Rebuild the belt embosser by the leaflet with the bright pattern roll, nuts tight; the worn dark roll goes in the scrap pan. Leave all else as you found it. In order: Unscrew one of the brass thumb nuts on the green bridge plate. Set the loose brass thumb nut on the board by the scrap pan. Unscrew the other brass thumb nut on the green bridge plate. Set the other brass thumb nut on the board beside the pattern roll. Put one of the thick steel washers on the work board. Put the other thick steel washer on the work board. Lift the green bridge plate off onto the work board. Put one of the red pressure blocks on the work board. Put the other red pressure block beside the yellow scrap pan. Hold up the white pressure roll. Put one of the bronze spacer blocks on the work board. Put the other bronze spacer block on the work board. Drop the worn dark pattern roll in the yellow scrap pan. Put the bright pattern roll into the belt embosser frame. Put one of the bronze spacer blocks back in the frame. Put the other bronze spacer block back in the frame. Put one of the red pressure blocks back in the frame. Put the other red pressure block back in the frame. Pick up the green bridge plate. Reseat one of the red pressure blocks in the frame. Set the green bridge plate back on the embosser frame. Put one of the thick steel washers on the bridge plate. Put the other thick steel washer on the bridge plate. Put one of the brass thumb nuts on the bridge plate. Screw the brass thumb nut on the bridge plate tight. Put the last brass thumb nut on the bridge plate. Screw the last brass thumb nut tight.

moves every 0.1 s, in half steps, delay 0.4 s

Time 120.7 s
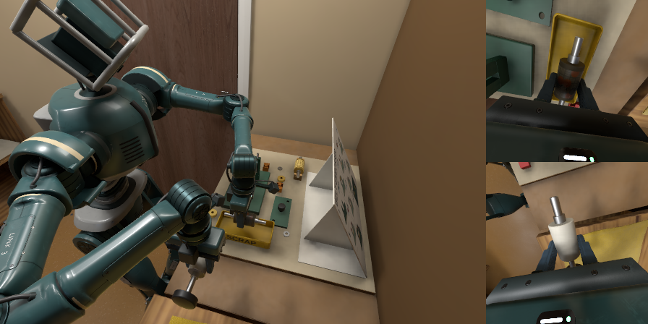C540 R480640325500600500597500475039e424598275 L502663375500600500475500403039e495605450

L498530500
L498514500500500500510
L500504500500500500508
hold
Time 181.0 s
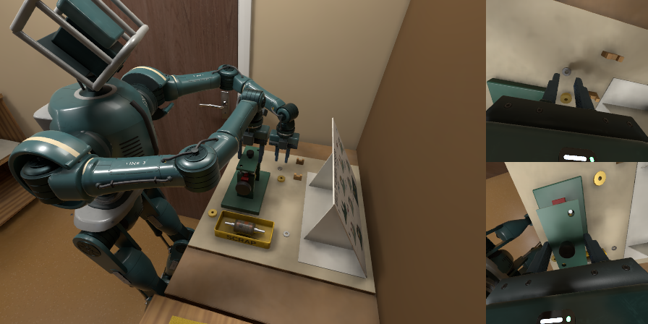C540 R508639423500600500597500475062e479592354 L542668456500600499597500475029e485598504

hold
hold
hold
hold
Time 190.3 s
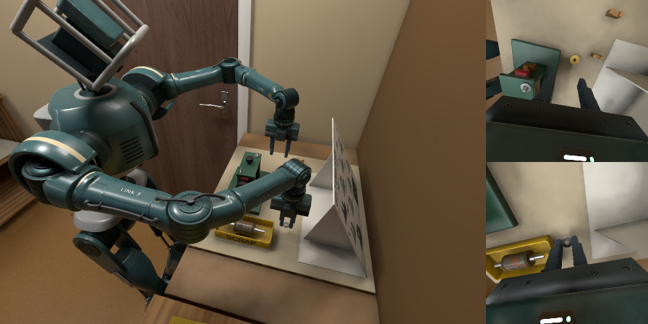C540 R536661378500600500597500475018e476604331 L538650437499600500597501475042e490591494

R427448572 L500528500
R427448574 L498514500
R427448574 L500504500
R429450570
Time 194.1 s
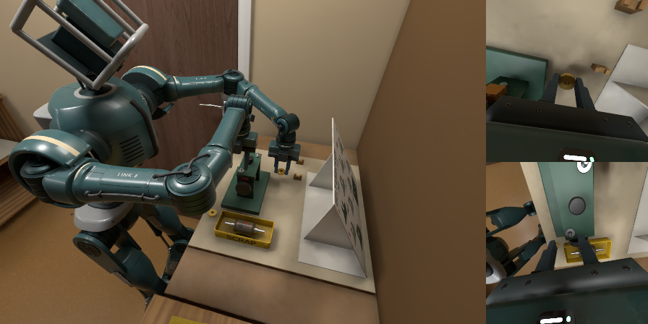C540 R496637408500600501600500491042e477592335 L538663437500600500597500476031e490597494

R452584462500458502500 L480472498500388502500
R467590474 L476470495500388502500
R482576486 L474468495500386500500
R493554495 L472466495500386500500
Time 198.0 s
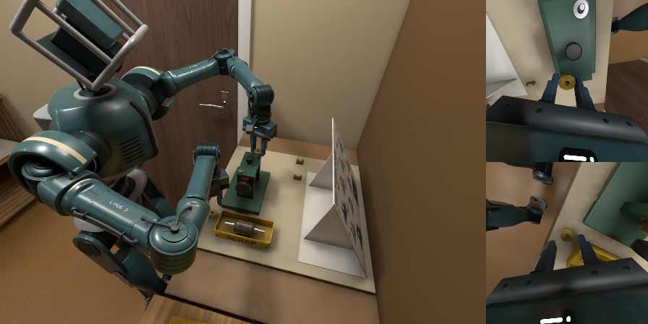C540 R478666393500600500590501543042e471609318 L515641433499600500436500576031e485584502

L502506500500624500500
L502506500500624500500e500506502
L502506500500624500500
L502506500500622500500
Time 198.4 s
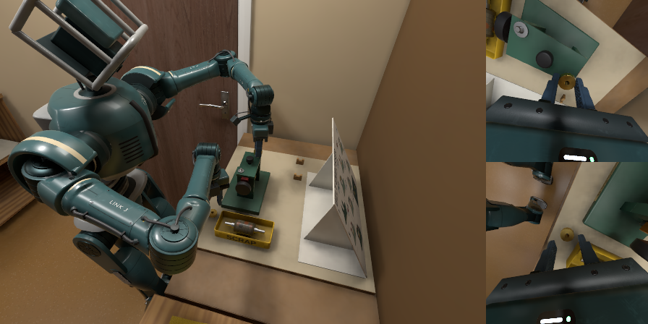C540 R478666393500600500590501543042e471609318 L515641433500600500518500598031e485585502

L502506500500622500500
L500506500500624498490
L500506500500622498500e500502500
L500506500500622500500
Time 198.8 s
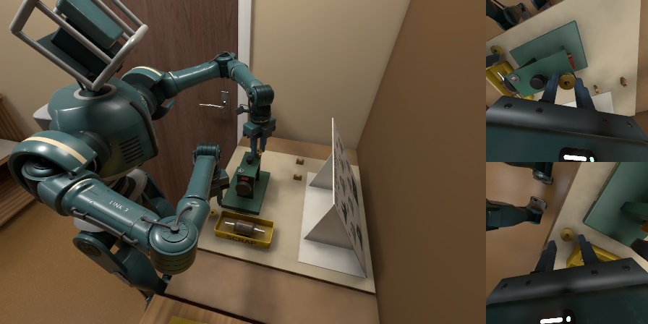C540 R478666393500600500590501543042e471609318 L515642433499600500588501548031e485587502

L500506500502622500500
L500506500502622500500
L500506500500622500500
L500506500500624500500e500504502
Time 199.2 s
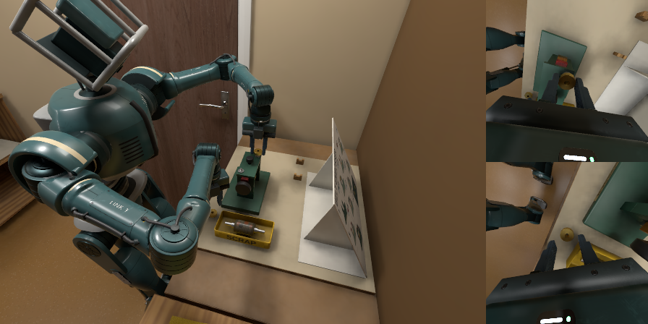C540 R478666393500600500590501543042e471609318 L515642433500600499593500463030e485588502

L500506500500624500500
L500506500500622500500
L500504500500624500500
L500500500500624500500
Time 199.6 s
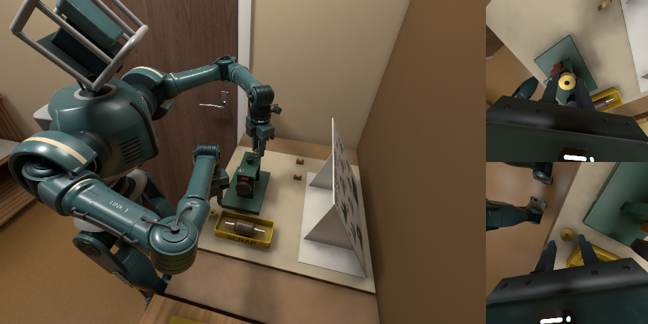C540 R478666393500600500590501543042e471609318 L515642433500600500530500405030e485589502

L500496500500616500500e500500500
L500496500500572500500
L500494500500528498500
hold
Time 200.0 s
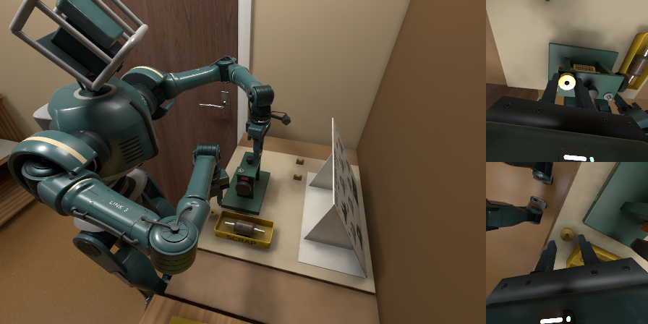C540 R478666393499600500590501543042e471609318 L515642433500600499444499417030e485591502

L500494500500500500500
hold
hold
L500500500
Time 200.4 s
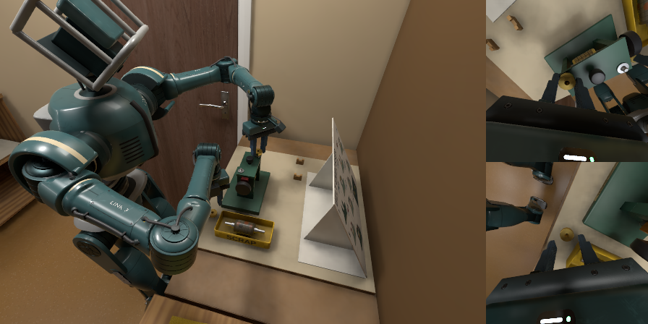C540 R478666393499600500590501543042e471609318 L515642433500600500414500448030e485590502

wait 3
L500498500500450500511
L500496500500400500500
L500498500500380500500
L500500500500378500500e500494498
L500502500500378500500
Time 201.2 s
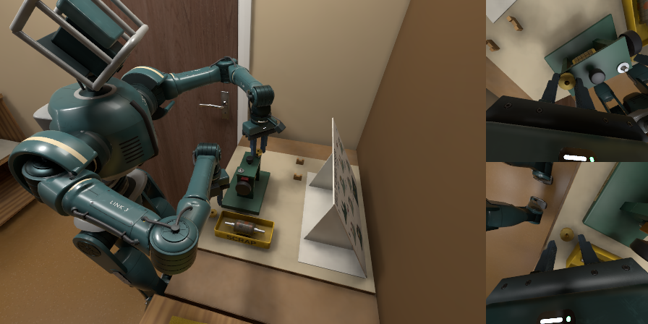C540 R478666393499600500590501543042e471609318 L515642433500600500422499437035e485590502

L500502500500378500500
L500502500500378500500e500492498
L500502500500378500500
L500500500498378500500
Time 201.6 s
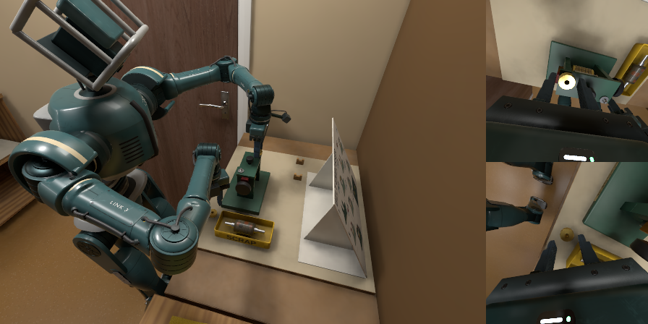C540 R478666393499600500590501543042e471609318 L515641433500600500499500400041e485589502

L500500500498378500500
L500500500500378500500e498490502
L500502500500376500500
L500500500500376500500
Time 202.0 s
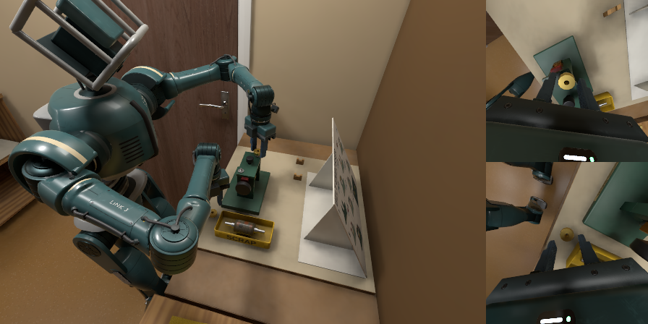C540 R478666393499600500590501543042e471609318 L515642433500600500577500436041e485588502

L500500500500378500500
L500500500500378500500e498490502
L500502500498378500500
L500502500500378500500
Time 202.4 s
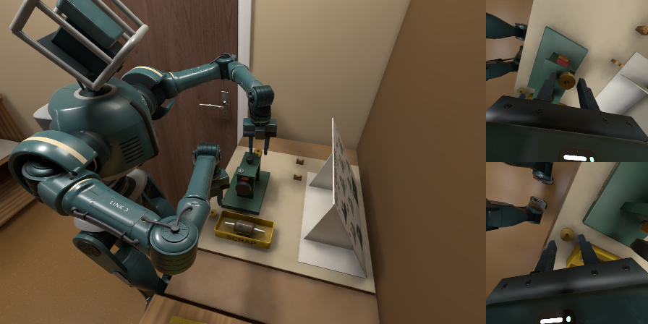C540 R478666393499600500590501543042e471609318 L515642433500600500598500520041e485587502

L500502500500378500500
L500500500500378500500e498490500
L500500500500378500500
L500500500500376500500
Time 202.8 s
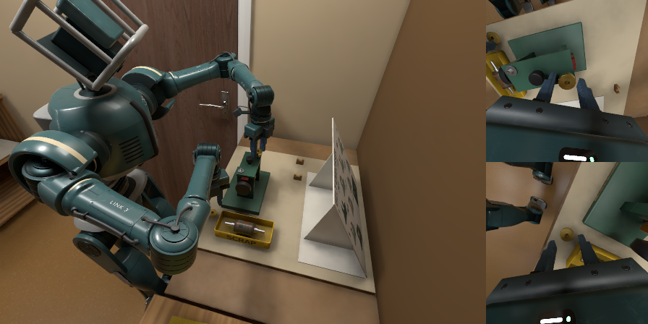C540 R478666393499600500590501543042e471609318 L515642433500600500546500589041e485586502

L500502500500376500500
L500502500500378500500e498488500
L500500500500394500484
L500498500500478500500
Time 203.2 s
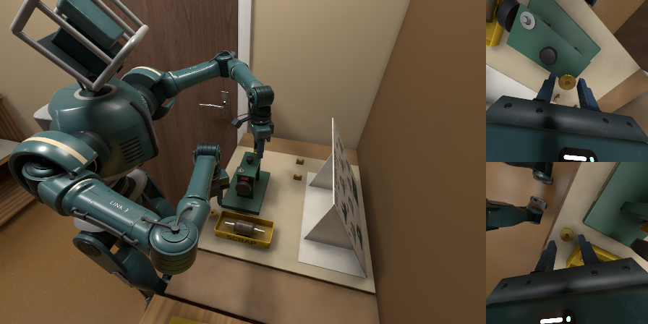C540 R478666393499600500590501543042e471609318 L515642433500600500459500591041e485584502

L500502500500566500500
L502502500500612500500
L502502500500624500500
L502502500500624500493e500504502
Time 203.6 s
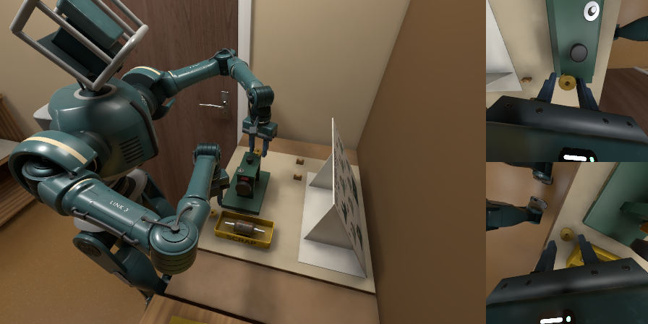C540 R478666393499600500590501543042e471609318 L515642433500600500414500552031e485583502

L502502500500624500504
L502502500500624500500
L502502500500624500500
L502502500500622500500
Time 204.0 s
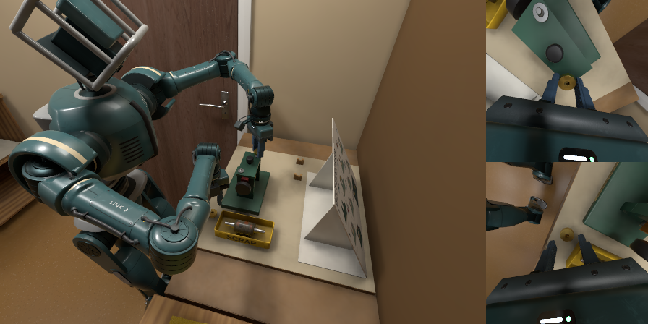C540 R478666393500600500590501543042e471609318 L515642433500600500482500598030e485585502

L502502500500624500500e500504502
L502502500500624500500
L502502498500622500500
L502502498500622500500
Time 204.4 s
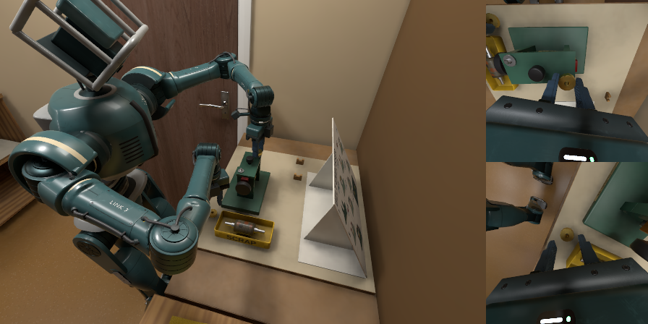C540 R478666393499600500590501543042e471609318 L515642433500600500566500575030e485587502

L500502498500624500500e500504502
L500502498500624500500
L500502500500622500500
L500502500500624500500
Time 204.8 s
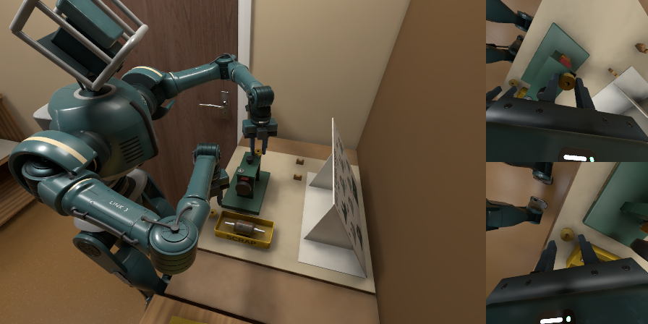C540 R478666393500600500590501543042e471609318 L515642433500600500600500496030e485588502

L500502500500622500500e500502500
L500502500500624500500
L500502500500622500500
L500502500500624500500
